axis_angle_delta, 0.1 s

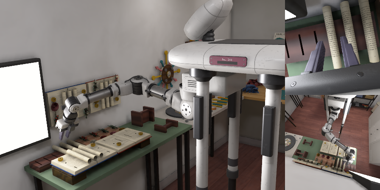R 866 293 129, 50 0 -87, 0 -100 0, 30. Base. Camera -456 1153 723, 64 -73 -25, -76 -65 -5

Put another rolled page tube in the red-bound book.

position: 0.5 0.1 -1.4
base: 0.0 0.0 0.0
